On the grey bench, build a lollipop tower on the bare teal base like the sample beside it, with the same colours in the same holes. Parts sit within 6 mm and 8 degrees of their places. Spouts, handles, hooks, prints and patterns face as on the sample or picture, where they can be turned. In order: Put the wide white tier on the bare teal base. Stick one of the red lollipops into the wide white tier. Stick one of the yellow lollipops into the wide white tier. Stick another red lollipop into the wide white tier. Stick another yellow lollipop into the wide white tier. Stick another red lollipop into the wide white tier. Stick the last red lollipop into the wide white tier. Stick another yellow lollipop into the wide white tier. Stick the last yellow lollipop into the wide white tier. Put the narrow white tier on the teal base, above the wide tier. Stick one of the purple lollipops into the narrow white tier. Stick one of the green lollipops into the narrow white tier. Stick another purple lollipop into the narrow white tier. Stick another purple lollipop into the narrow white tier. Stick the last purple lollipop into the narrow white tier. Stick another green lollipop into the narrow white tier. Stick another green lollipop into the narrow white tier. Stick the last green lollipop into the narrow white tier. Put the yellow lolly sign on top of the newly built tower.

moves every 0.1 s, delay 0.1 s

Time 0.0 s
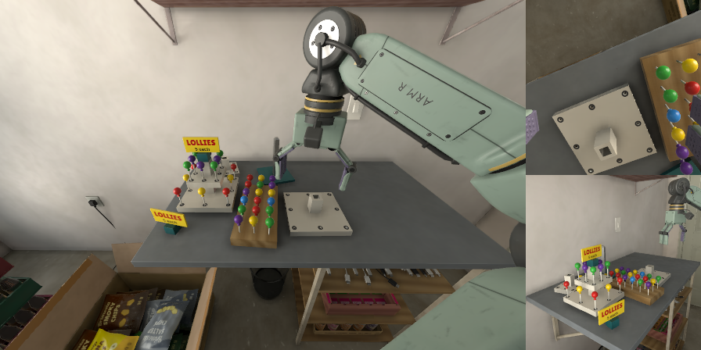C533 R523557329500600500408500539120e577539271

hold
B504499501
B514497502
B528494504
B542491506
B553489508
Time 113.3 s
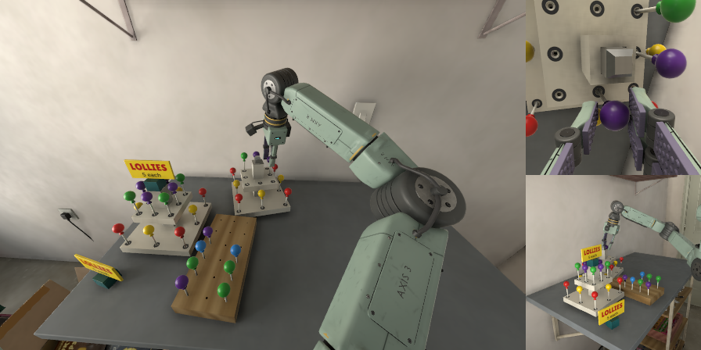C533 R505573387494596529480470593031e561552306

hold
hold
hold
R501487496
R500475490
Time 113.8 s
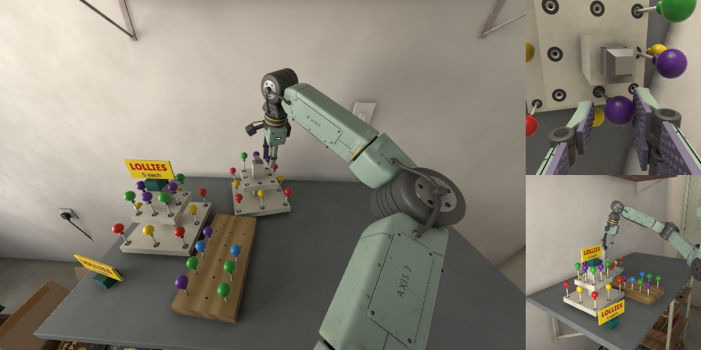C533 R505573387494596529480471594034e561552306

R495471481500499500500
R488477473500498500500
R479491464500496500500
R471505457499494500500e508502494
R468515455499494500500e508507497
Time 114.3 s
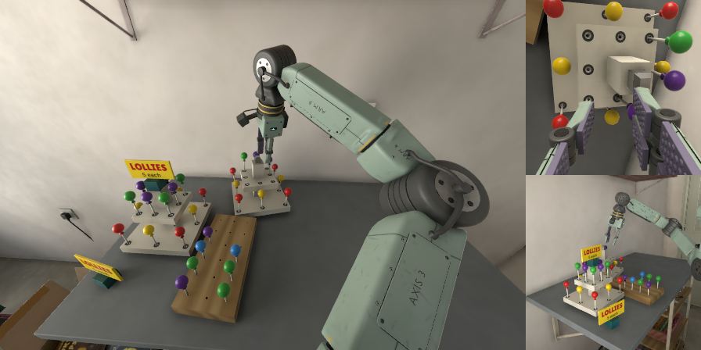C533 R499563374493595529477470593034e561546302

R466519455499494500500
R466521455499494500500
R465521455499494500500
R467521456499494500500
R466521456499494501500
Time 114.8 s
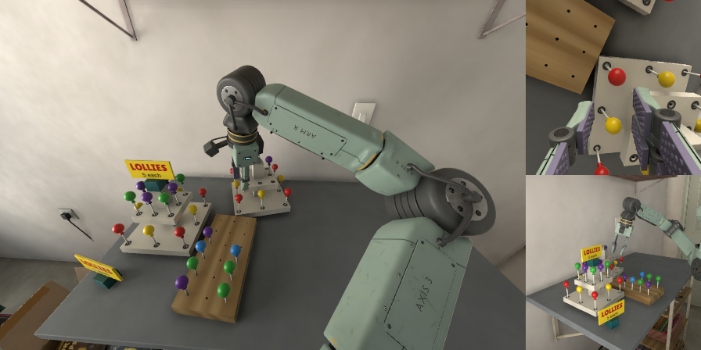C533 R481572350491596528467471590034e564549301

R467520457499494501500
R466521456499494501500
R470521462500495500500
R473521468499495500500
R482519480
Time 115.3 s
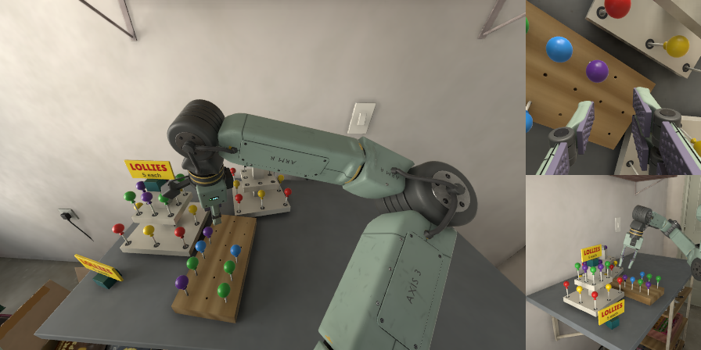C533 R465583330488595527459470586034e560547304

R490515491499498501500
R496509498
hold
hold
hold
R499508502e500507504
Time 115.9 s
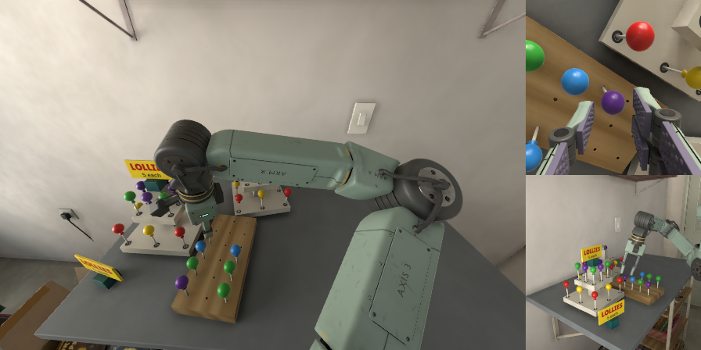C533 R461588326487596526457471585034e558548307

R498517505
R498520506
R498518505
R499511502
hold
